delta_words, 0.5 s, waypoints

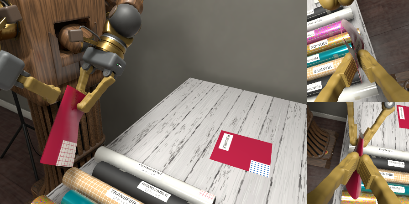R -185 200 390, 41 71 57, 81 0 -58, 0. L -147 252 443, -41 71 -57, -82 0 58, 2. Camera 451, 1 48 88, 100 -1 0

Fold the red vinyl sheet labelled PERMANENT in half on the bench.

R right 4 away 6 tipaway 0 L right 0 tipaway 0 close 1
